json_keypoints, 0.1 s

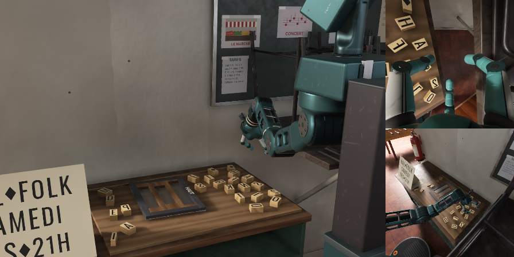R 708 -284 204, 25 -57 -78, -64 -70 31, 69, tips 0 -43 153, 37 21 152, -37 21 152. Base. Camera -656 742 765, 85 -44 -28, -45 -89 1
{"arm": {"points": [678.9, -216.1, 298.6, 736.9, -253.1, 190.6, 679.8, -315.8, 218.2], "thumb": [0.0, -42.8, 152.7], "index": [37.1, 21.4, 152.5], "middle": [-37.2, 21.5, 152.5]}, "base": [0.0, 0.0, 0.000]}

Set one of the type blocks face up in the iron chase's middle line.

{"arm": {"points": [679.0, -216.2, 276.5, 737.0, -253.1, 168.5, 679.8, -315.9, 196.2], "thumb": [0.0, -42.9, 152.9], "index": [37.5, 21.5, 152.5], "middle": [-37.5, 21.5, 152.5]}}
